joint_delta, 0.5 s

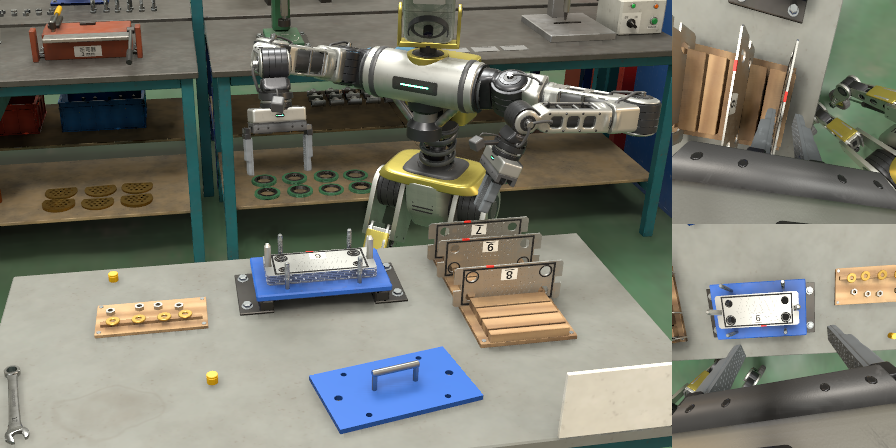R joints 107 13 -91 50 101 -87 -10, 608 -74 265, 22 17 -96, 74 -67 5, 110. L joints 67 91 -60 139 96 -74 -3, 315 264 139, 22 -26 -94, -78 -62 -1, 24. Torso joints 404. Base. Camera 2046 847 1002, -78 -43 -45, -48 88 1

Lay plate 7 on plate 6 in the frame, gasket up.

L448502456503429563499500 B500500500
